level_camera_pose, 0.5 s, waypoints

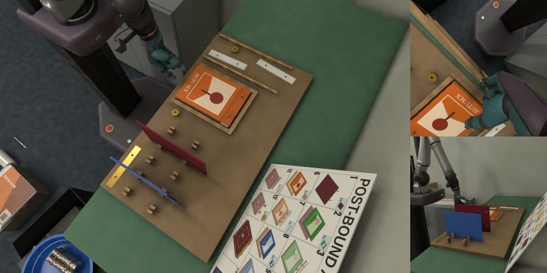R -113 615 448, 75 58 -32, -53 81 24, 42, tips 15 9 127, 19 89 128, 6 42 99, -11 42 102, -23 48 100. Base. Camera 702, -4 94 34, 100 4 0
R472654362575558468447581524042t500500500i500500500m500500500r500500500l500500500 B500500500

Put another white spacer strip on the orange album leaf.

R472654362575558468447581524070t500479496i497516496m501502475r500499467l502490463
